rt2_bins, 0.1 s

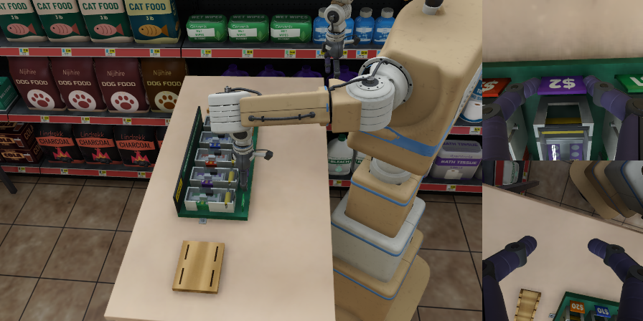R 325 -189 177, 0 0 -100, -70 71 0, 54, tips 0 -36 146, 0 35 146. L 365 281 40, 0 0 -100, -51 86 0, 42, tips 0 29 146, 0 -30 146. Base. Camera -189 956 1051, 44 -53 -72, -80 -59 -6

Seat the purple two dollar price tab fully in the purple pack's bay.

0 128 128 128 128 128 128 146 128 128 128 128 128 128 128 128 128 128 128 128 157 128 130 128 128 126 128 128 128 128
